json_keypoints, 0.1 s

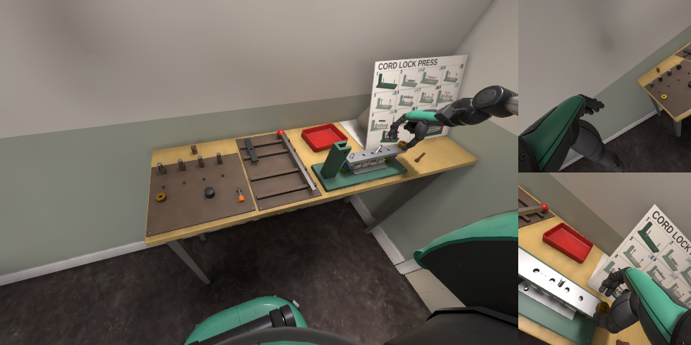R 443 -621 98, 0 0 -100, 100 -3 0, 36, tips 14 20 125, 24 71 125, 6 71 125, -10 40 66, -21 39 60. L 351 349 370, 0 0 -100, -100 0 0, 96, tips 15 12 123, 21 -106 124, 4 -106 125, -13 -107 122, -28 -104 102. Base. Head -18 42. Camera 143 -26 480, 60 -23 -77, -31 -95 5
{"right": {"points": [442.5, -621.3, 217.8, 414.6, -620.7, 97.7, 471.0, -622.2, 97.9], "thumb": [14.2, 19.7, 124.6], "index": [24.1, 70.7, 125.1], "middle": [6.2, 71.5, 125.5], "ring": [-9.7, 40.3, 66.1], "little": [-21.1, 39.4, 59.5]}, "left": {"points": [350.7, 349.3, 490.4, 292.7, 348.9, 370.4, 408.7, 348.9, 370.4], "thumb": [15.1, 12.0, 123.1], "index": [21.1, -105.7, 124.2], "middle": [4.0, -106.2, 125.3], "ring": [-12.5, -106.9, 121.5], "little": [-28.1, -104.4, 102.2]}, "base": [0.0, 0.0, 0.000], "head": [-0.315, 0.734]}

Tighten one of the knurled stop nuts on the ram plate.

{"right": {"points": [460.5, -617.4, 218.5, 434.0, -617.1, 98.4, 487.8, -618.5, 98.6], "thumb": [15.2, 22.7, 124.6], "index": [24.1, 70.8, 125.1], "middle": [6.1, 70.8, 125.4], "little": [-21.7, 39.4, 59.0]}, "left": {"points": [351.3, 349.5, 490.2, 293.3, 349.1, 370.2, 409.3, 349.0, 370.1]}, "base": [0.2, 0.0, 0.000]}
